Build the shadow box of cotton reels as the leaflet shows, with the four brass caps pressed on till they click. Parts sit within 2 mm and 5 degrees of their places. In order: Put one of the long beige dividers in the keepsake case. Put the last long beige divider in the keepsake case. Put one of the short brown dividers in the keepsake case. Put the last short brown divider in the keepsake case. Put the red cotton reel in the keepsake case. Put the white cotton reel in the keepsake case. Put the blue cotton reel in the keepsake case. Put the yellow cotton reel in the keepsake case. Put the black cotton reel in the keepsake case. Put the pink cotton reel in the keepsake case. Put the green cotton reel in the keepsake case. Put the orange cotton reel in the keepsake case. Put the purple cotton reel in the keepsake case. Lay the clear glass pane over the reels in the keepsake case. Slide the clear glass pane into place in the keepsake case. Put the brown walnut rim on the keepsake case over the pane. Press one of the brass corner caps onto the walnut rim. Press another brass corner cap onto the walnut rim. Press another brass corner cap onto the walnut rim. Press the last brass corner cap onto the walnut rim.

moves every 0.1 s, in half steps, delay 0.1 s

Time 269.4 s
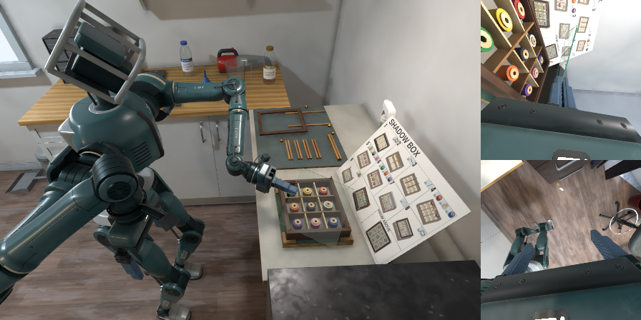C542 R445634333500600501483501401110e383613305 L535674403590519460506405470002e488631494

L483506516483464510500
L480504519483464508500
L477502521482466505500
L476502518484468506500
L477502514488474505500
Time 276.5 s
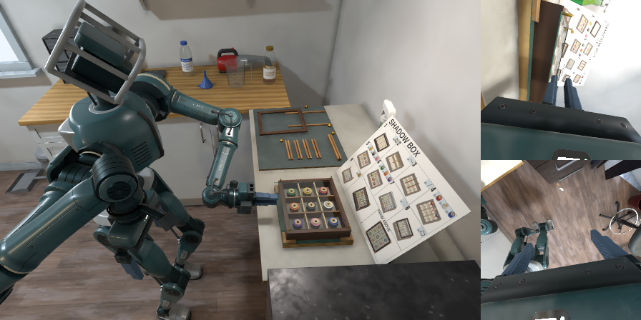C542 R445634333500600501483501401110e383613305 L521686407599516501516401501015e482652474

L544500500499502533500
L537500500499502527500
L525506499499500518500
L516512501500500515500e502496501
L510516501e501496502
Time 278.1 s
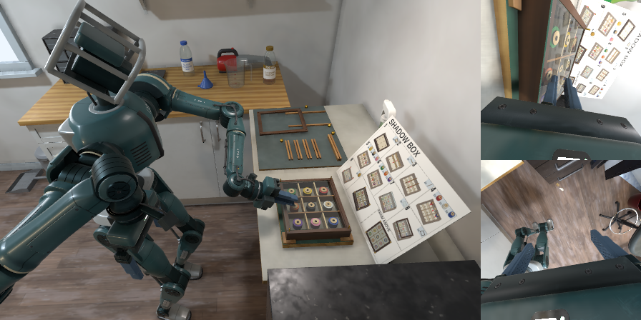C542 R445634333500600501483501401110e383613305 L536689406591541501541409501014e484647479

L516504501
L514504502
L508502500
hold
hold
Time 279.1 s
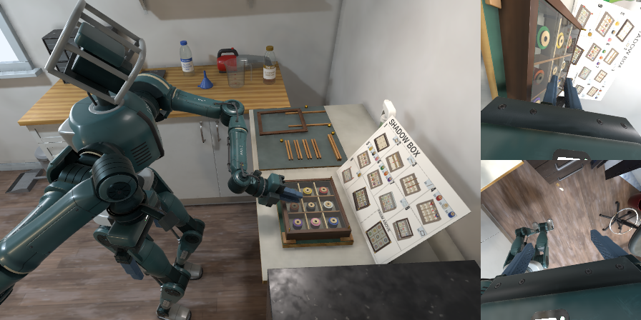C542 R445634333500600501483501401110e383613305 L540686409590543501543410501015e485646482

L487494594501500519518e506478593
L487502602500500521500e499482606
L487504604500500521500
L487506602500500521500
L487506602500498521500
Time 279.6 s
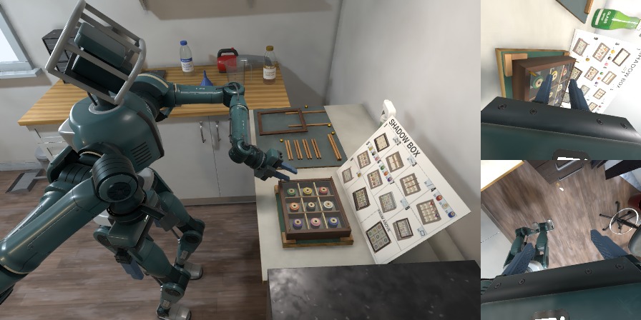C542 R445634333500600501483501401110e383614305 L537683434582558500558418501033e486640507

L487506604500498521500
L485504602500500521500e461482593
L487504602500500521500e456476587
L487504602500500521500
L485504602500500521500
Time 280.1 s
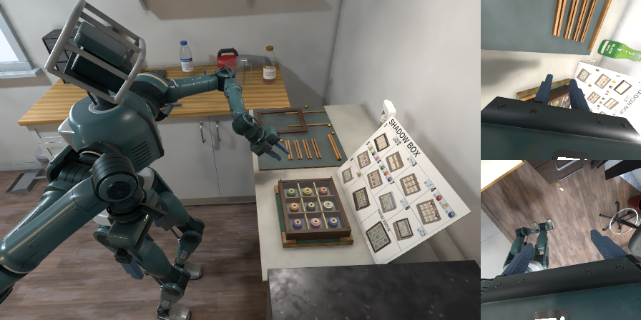C542 R445634333500600501483501401110e383613305 L533684462569572501572431501033e476636534

L485502602498500520500
L485504602498500520500
L485502604500500521500
L485502602500498521500
L487502604500498521500
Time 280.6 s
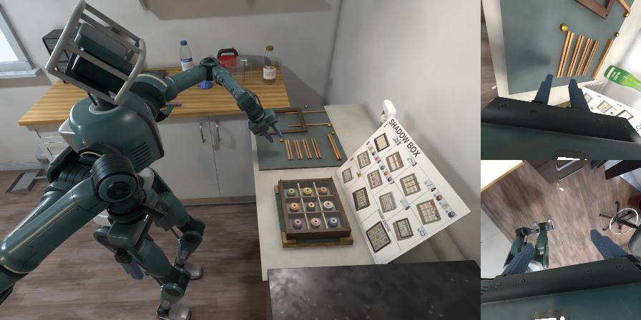C542 R445634333500600501483501401110e383613305 L528685491553585500585447501033e459633554

L487502604500500521500
L486504600500500521500
L484504599500500521500
L485502604500500521500
L485502604500500521500
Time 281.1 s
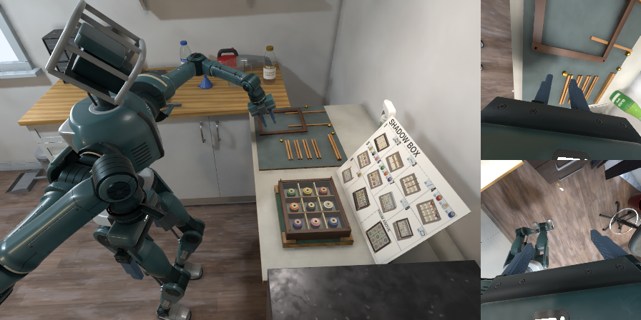C542 R445634333500600501483501401110e383613305 L524686519535594500594465502033e444632563

L483502601500500521500
L485502602501500519500
L485502602501500519500
L484506598501500519500e499494502
L487512590501500519500e506494500
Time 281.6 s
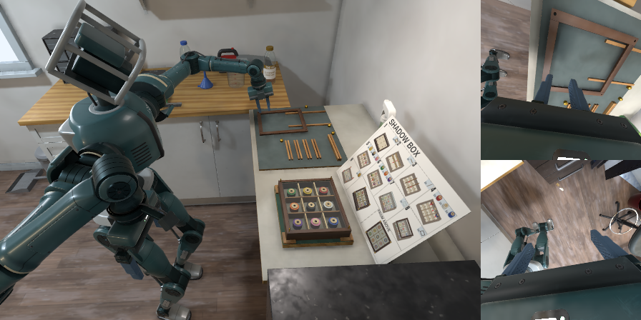C542 R445634333500600501483501401110e383613305 L520687548516599500599484502033e438631566

L490520570502500515500
L493526548502500509500
L495526526501500504500
L499518510
L501510502
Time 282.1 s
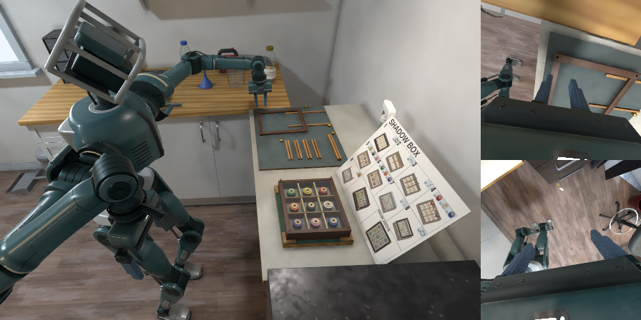C542 R445634333500600501483501401110e383613305 L517692564504600500600496501033e439631565

hold
L500500500
hold
B501500500
B508499500
B520498500
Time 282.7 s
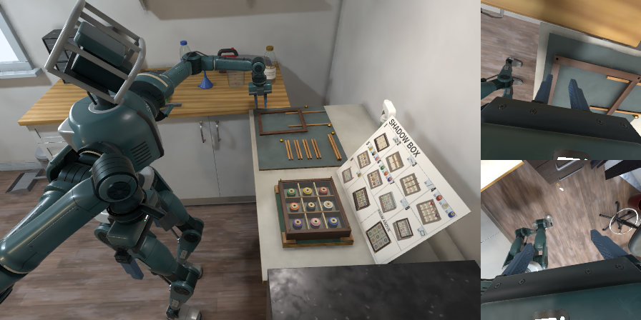C542 R445634333500600501483501401110e384613305 L517693565504600500600496501033e440632565

B534496500
B545495500
B554494500
B558494500
B559494500
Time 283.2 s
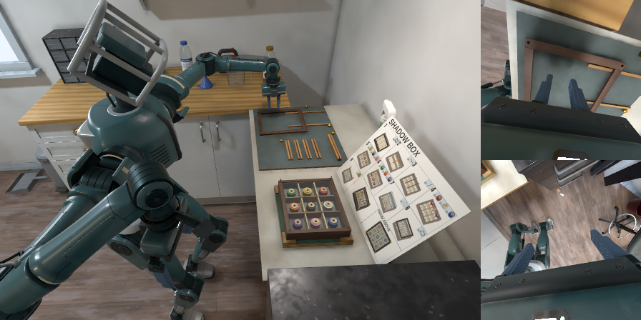C542 R464634327501600501483501401110e403613299 L536693559505600500600495502033e459632559

B557494500
B550494500
B541495500
B529497500
B516498500
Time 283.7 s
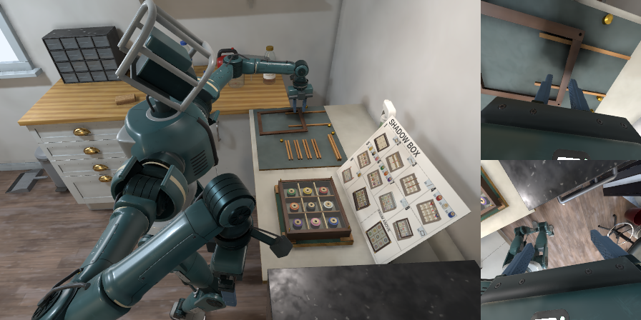C542 R491635319500600501483501401110e431613291 L563693551504600500600496502033e487632551

hold
hold
hold
hold
hold
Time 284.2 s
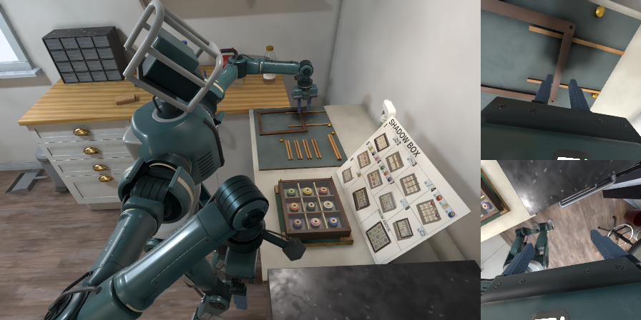C542 R496634318500600501483501401110e435613290 L568693550505600500600495502033e491632550

hold
hold
L498506499
L498516499
L496528499501500502500
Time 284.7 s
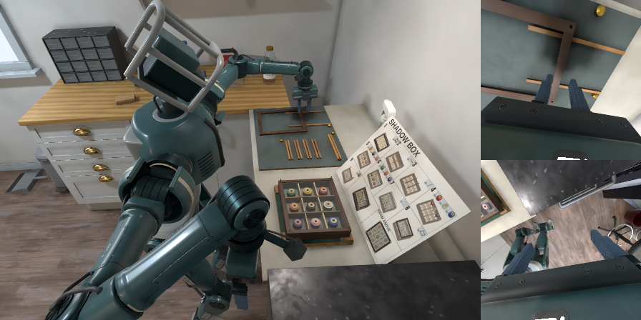C542 R496634317500600501483501401110e435613290 L568694550505600500600495502033e491632550

L496536499
L498538499
L500536500
L500526500
L500516500
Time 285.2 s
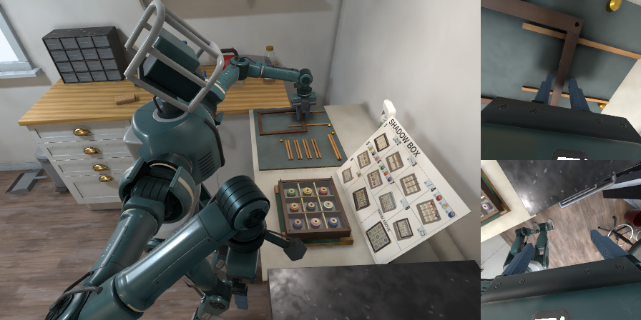C542 R496634318500600501483501401110e435613290 L567704549503600501600497501033e492633549

hold
hold
L500500500500500500468
hold
hold
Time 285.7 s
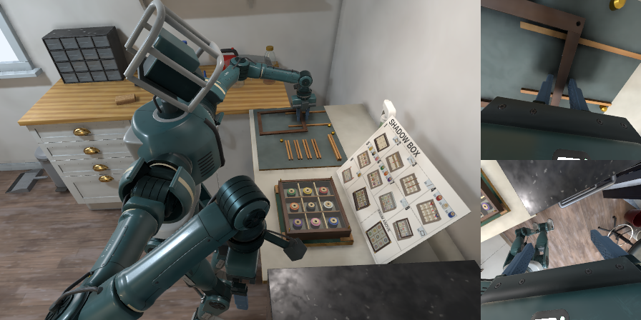C542 R496634317500600501483501401110e435613290 L567705549503600501600497501026e492634549

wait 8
L498500499
hold
hold
hold
L500490500
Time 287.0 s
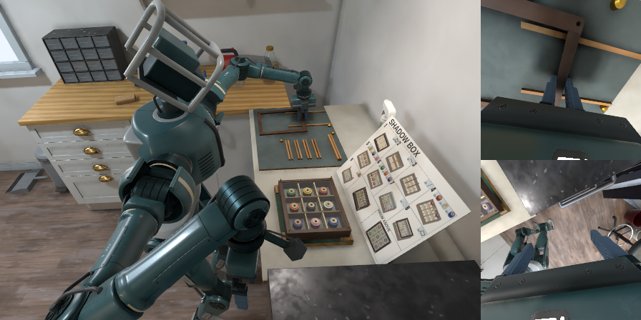C542 R496634317500600501483501401110e435613290 L567705549503600501600497501017e492634549

L500476500
L500458500
L499440498
L498424487499496502500
L496416472499490502500
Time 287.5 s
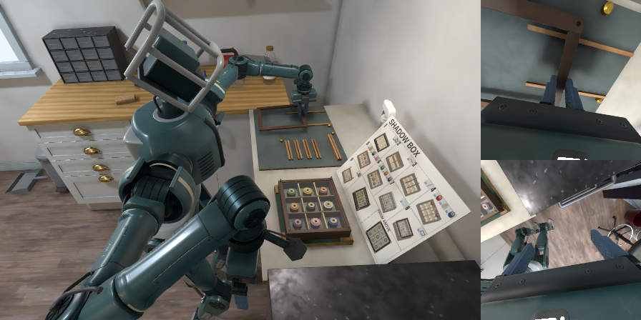C542 R496634318500600501483501401110e435613290 L567696549504600501600496501017e490632550

L492428448499480502500
L488450426499472502500
L485474415498468501500
L484492410498466501500
L485500408499464502500
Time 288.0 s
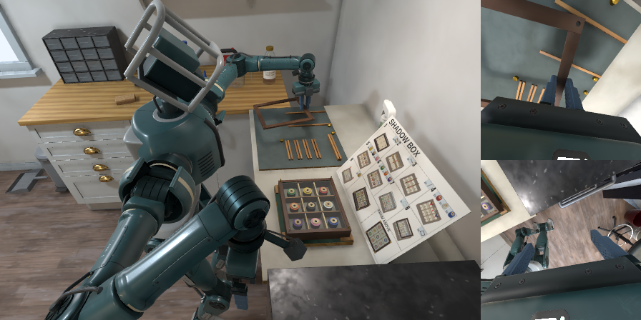C542 R496634317500600501483501401110e435613290 L565680534503600501597496522017e490630550

L485500408499464502500
Re500500500 L485500406497466503500e526494489
L485500408497466503500
L487498409498464501500
L485500408498464501500
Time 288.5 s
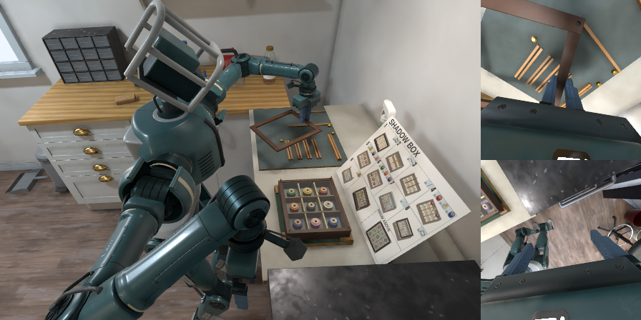C542 R496634317500600500483501401110e435613290 L561680508502600501584497554017e496630547

L486500411498466501500
L486500411499466502500
L485500408499464502500
L485500408498464501500e550496462
L485500408498466501500e551494459
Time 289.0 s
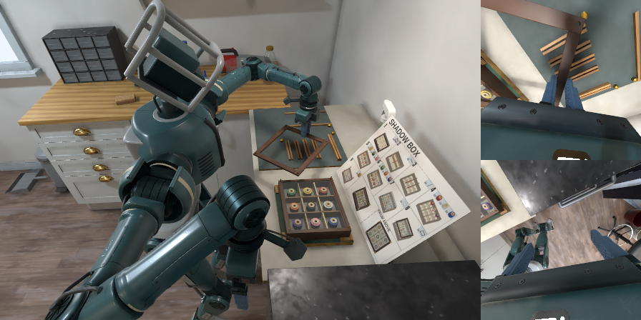C542 R496634318500600501483501401110e435613290 L557680483502600502561498579017e508630540

L485500408498466501500e551498452
L487500409498464501500e553500447
L486498411498464501500e550498443
L485498408499464502500e549498437
L485500408500466500500e544498434
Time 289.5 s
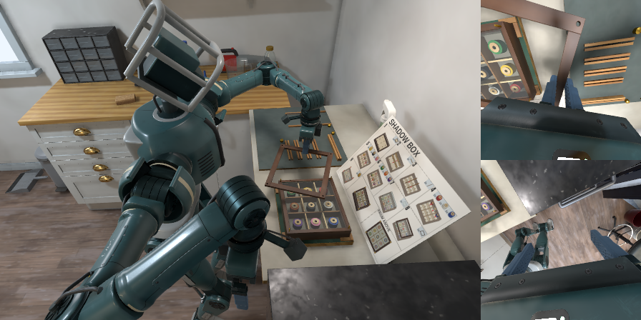C542 R496634317500600500483501401110e435613290 L553680458501600501531499595017e523630526

L487504415498468499500e537498438
L487508421498470501500
L490518441498476501500
L495528461498484499500
L499528481
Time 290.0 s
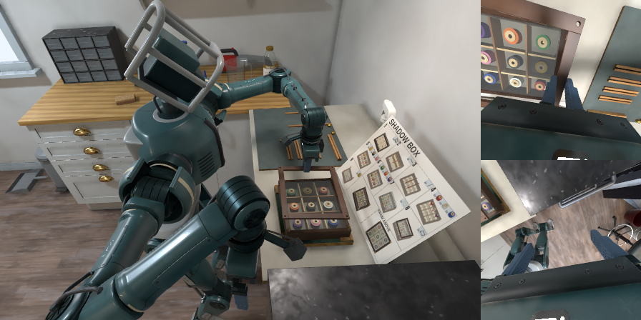C542 R496634317500600501483501401110e435613290 L550682436500600501502499600017e533630508

L500520494
L500510500
hold
hold
hold
hold
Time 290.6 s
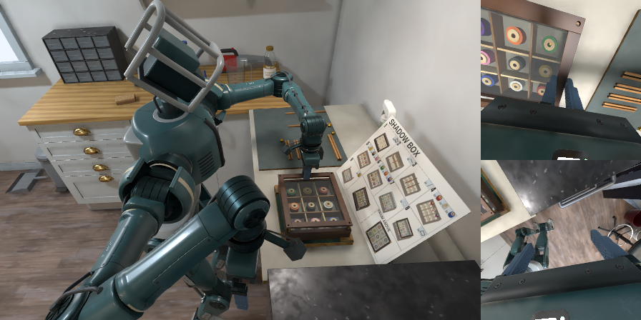C542 R496634317500600501483501401110e435613290 L549686433500600500499500600017e534632506

L503506503
L507514506500498500500
L505518504
L502518501
L500518500
L500516500
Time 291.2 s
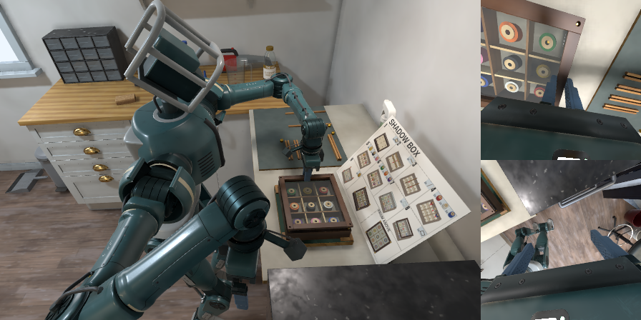C542 R496634318500600501483501401110e435613290 L550690434500600501498499600017e533634507

L500512500
L500510500
hold
hold
hold
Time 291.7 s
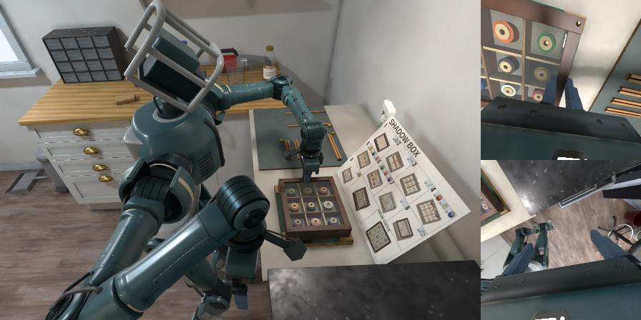C542 R496634317500600501483501401110e435613290 L550693434500600501499499600017e533636507

L500502500500500500513
hold
hold
hold
L500494500
L500484500
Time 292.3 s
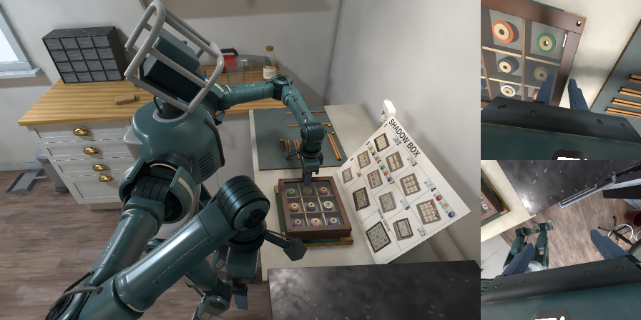C542 R496634317500600501483501401110e435613290 L550693434500600501499499600030e533636507

L498472514500502500500
L496466536499506498500
L490472564499508496500
L485486587500510494500
L485494602498514491500e436492598
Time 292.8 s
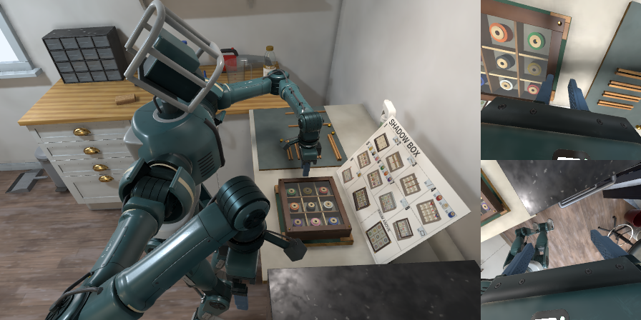C542 R496634317500600501483501401110e435613290 L549687442502600500502500600030e530633515

L484498606498514491500e427488594
L485500604500514494500
L485500604500514494500
L485500604498514493500
L482502605498512493500
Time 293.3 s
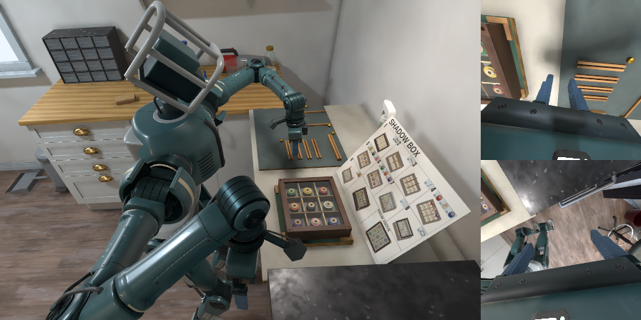C542 R496634317500600501483501401110e435613290 L545686470510600498515501599030e508631540

L485500604500512492500
L485500602500514492500
L484506599500514494500
L486516594500512494500
L489528574500508494500
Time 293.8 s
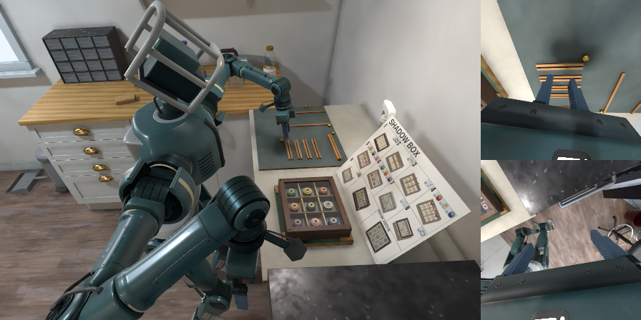C542 R496634317500600501483501401110e435613290 L540686499516599495528501596030e477630554

L493542546501506496500
L498542522
L500530508
L499516502
L501506498
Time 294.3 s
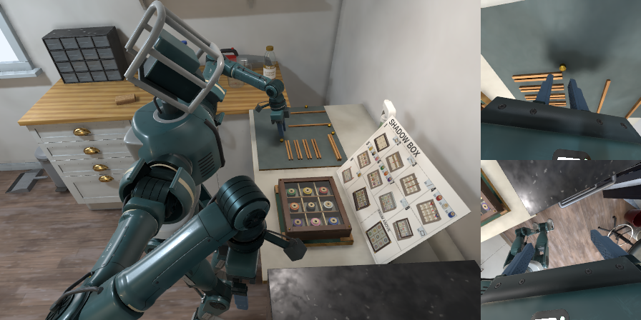C542 R496634317500600501483501401110e435613290 L538695510519598494533500594030e467629555

L501502498
hold
hold
L499510502
L499522502
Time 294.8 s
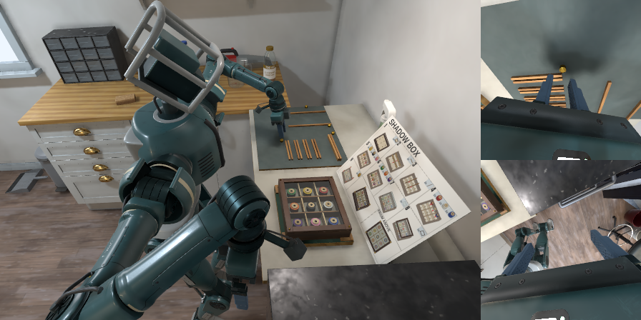C542 R496634317500600501483501401110e435613290 L538696510519598494533499594030e467629555

L501534502
L499540502499500498500
L500532500
L500520500
L500510500
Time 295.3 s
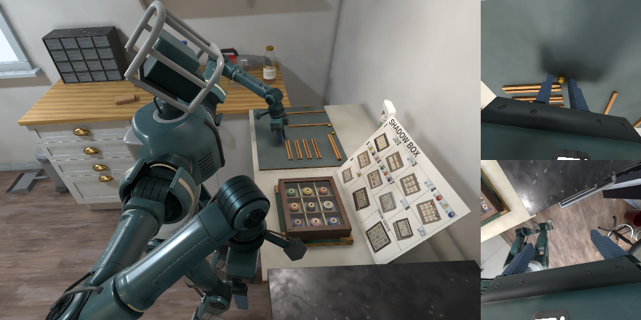C542 R496634318500600501483501401110e435613290 L538705510520598493533500594030e468629555

hold
hold
L500500500500500500470
hold
hold
hold
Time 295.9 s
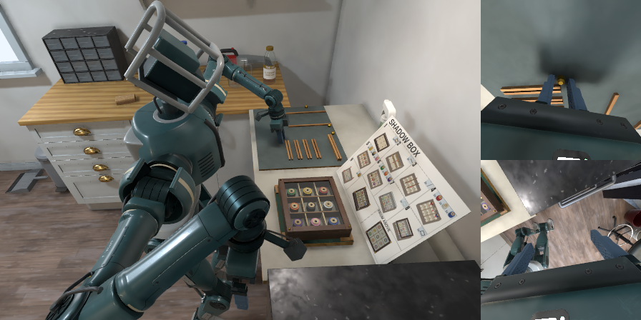C542 R496634317500600501483501401110e435613290 L538706510520598493533500594022e469629555

hold
hold
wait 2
L500490500
L500474500
L500452500
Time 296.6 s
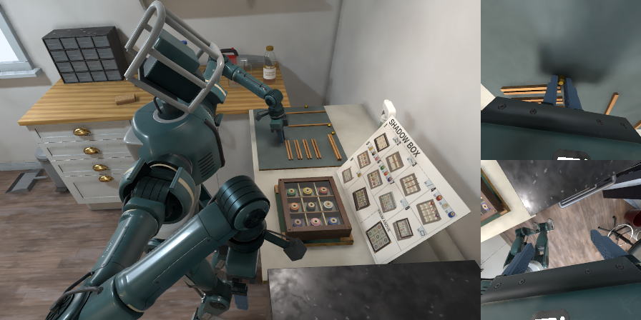C542 R496634318500600501483501401110e435613290 L538705510520598493533500594014e468629555

L501434498
L505416489
L511412476499498502500
L523426450499494502500
L534446426500490500500
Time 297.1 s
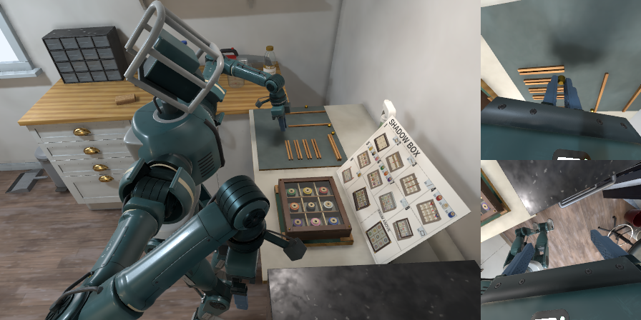C542 R496634318500600501483501401110e435613290 L539686508520598493532500595014e468629555

L542470412500488500500e604504478
Re498498499 L543488408500488500500e609498467
L543498408500488500500
L543500408500488500500
L544500406498488499500
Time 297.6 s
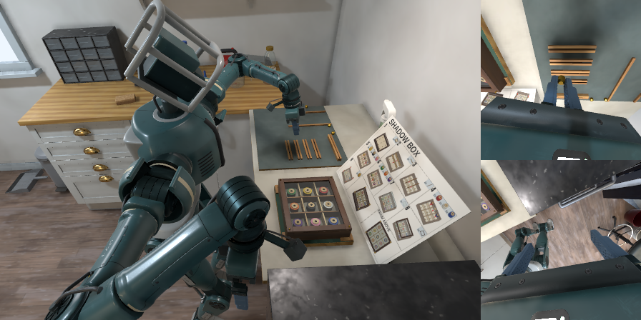C542 R496634317500600501483501401110e435613290 L550678485520598496522499598014e495630548

L544500406499488498500
L544500406499488498500
L543500408500488500500e578496423
L544500406500488500500e570494414
L544500406499488498500e562498414
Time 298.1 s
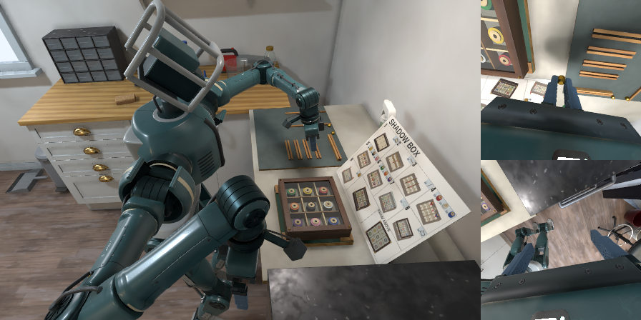C542 R496634318500600500483500401110e435613290 L563678459521598498510500600014e520630528

L542502412499490498500e550498414
L537506421498490499500
L528518439498492499500
L519528462501496498500
L509528484501498498500
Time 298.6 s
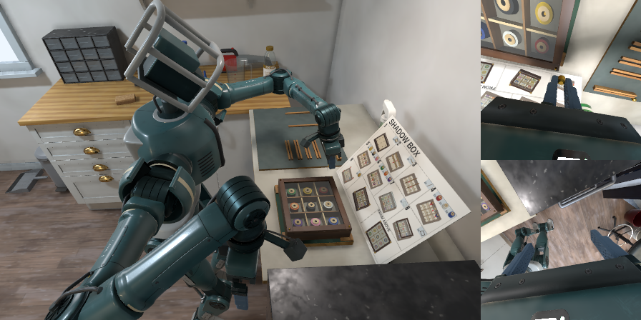C542 R496634317500600501483501401110e435613290 L573680437521598500499500600014e534630507

L503520497
L500510500
hold
L500500500
hold
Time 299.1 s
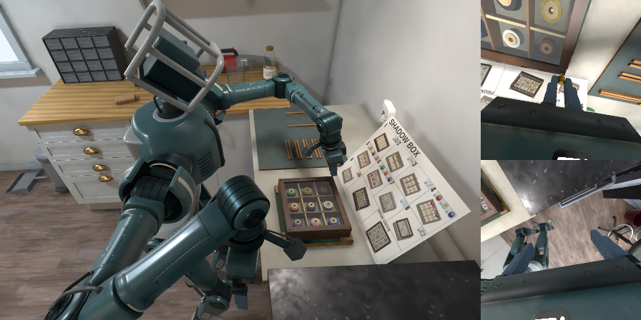C542 R496634317500600501483501401110e435613290 L574685434522598500499500600014e534632504

hold
L501508502
L501516502499500502500
L499518502
L500516500
L500512500
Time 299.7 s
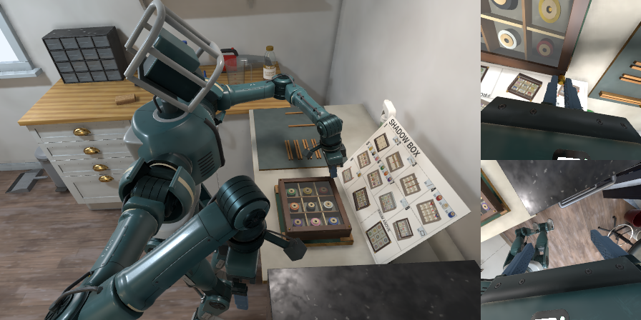C542 R496634317500600501483501401110e435613290 L574688435521598500499500600014e534634504

L500508500
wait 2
L500504500
L500500500
L500498500
L500494500
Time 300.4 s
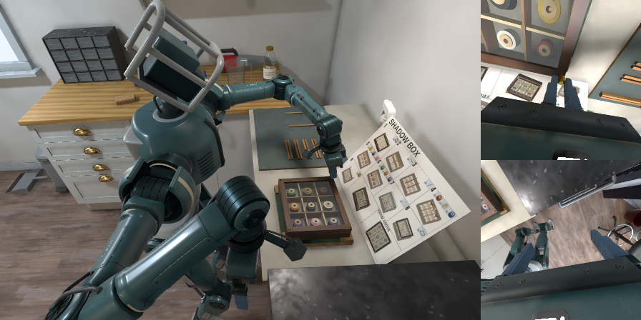C542 R496634317500600501483501401110e435613290 L574688435521598500499500600014e534634504

hold
hold
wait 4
L501502498
L499504498
L498506499
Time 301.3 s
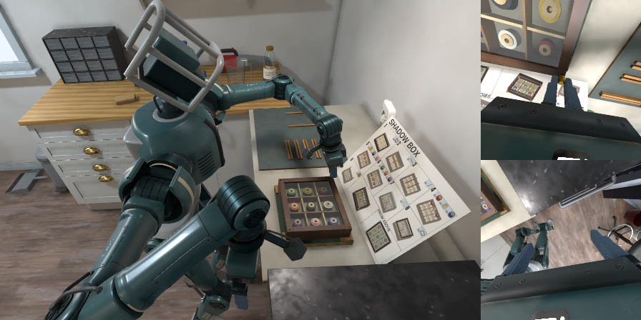C542 R496634317500600501483501401110e435613290 L575688435521598500499500600014e534634504

L500504500
L500504500
L500504500
L500504500
hold
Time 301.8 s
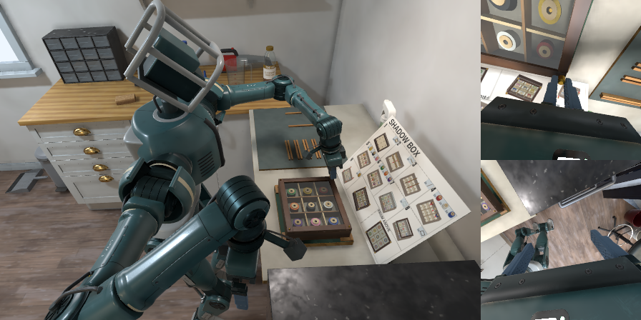C542 R496634317500600501483501401110e435613290 L574689434521598500499500600014e534635504

hold
hold
L500506500
L500512500
L500514500
L500518500
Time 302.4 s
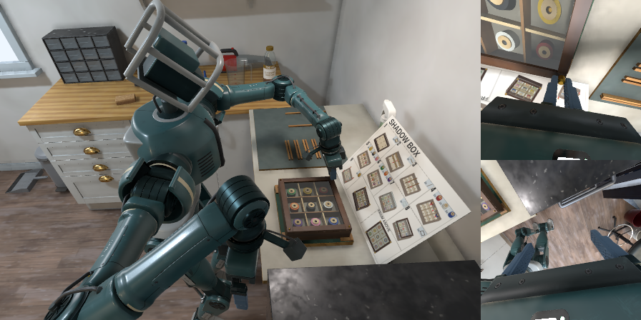C542 R496634318500600501483501401110e435613290 L574690434522598500499500600014e534635504

L500518500502500501500
hold
L500510500
L500506500
L500500500
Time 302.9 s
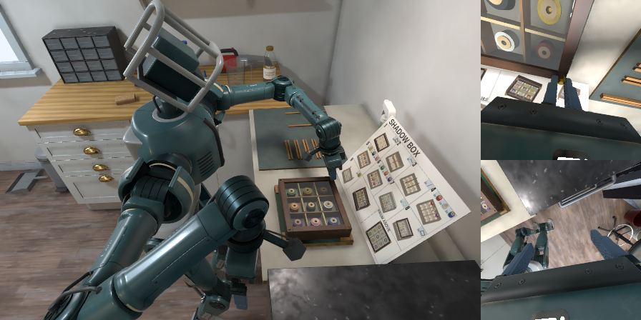C542 R496634318500600501483501401110e435613290 L574690434522598501499500600014e534635504

L500496500
L500494500
hold
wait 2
L500498500
L500502500500500500510
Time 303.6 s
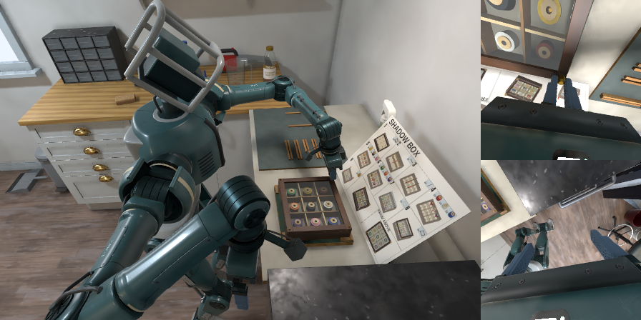C542 R496634317500600501483501401110e435613290 L574690434521598501499499600014e534635504

L500502500500500500509
hold
hold
L498500499
L498490499e499490504
L499480504e499486504
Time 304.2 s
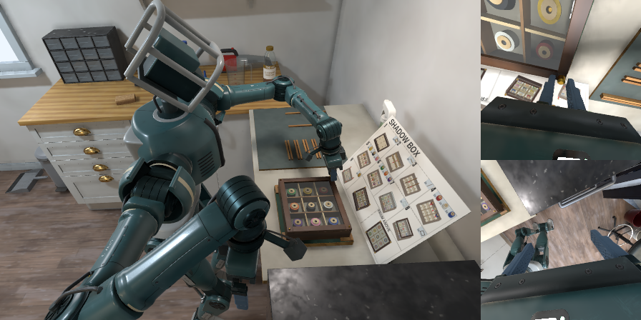C542 R496634317500600501483501401110e435613290 L574690434521598501499500600023e534635504

L494468515e496482515
L485462529e488482534
L473474557e477486558
L466490582500500500506
L473500592
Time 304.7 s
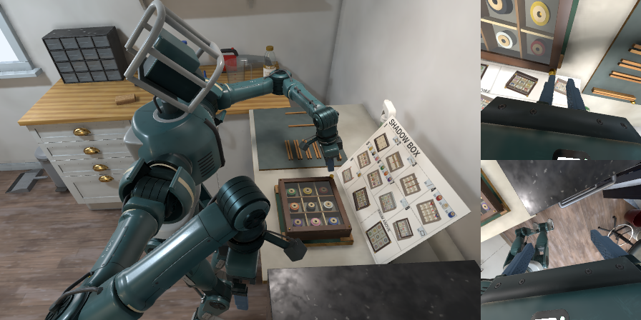C542 R496634317500600501483501401110e435613290 L571683441522598501499500600023e532631511

L489500597
L506502595
L522502596
L533500595
L540500593e465494536
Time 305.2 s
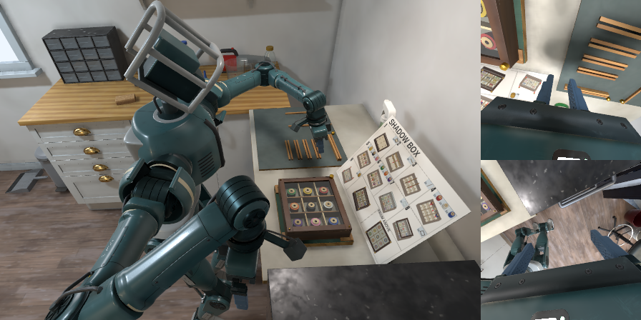C542 R496634317500600501483501401110e435613290 L570682468522598501499500600029e518632531

L545500590e471492527
L548500587
L552500586
L553500584
L553500584
